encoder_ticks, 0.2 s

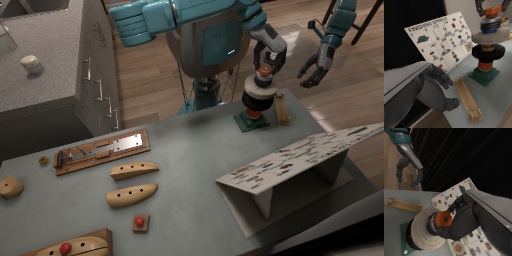R joints 121 35 -88 119 79 -72 57, 482 -50 261, -1 -1 -100, 86 52 -1, 21, tips 15 22 124, 15 73 125, 6 43 64. L joints 102 66 -99 119 89 -37 35, 481 161 131, -20 -41 -89, -90 44 0, 33, tips 15 -23 124, 23 -71 125, 7 -71 125. Torso joints 210. Base. Camera 865 -467 661, -56 22 -80, 43 90 -5
3419,2445,1046,3397,2944,1225,2699,21,15,22,124,15,73,125,6,43,64,3208,2798,916,3405,3059,1631,2445,33,15,-23,124,23,-71,125,7,-71,125,210,0,0,2048

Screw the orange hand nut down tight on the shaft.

3464,2349,1013,3390,2902,1047,3065,6,16,36,121,17,59,122,6,44,63,3208,2797,916,3404,3058,1631,2446,34,16,-24,124,23,-71,125,7,-72,125,210,0,0,2048
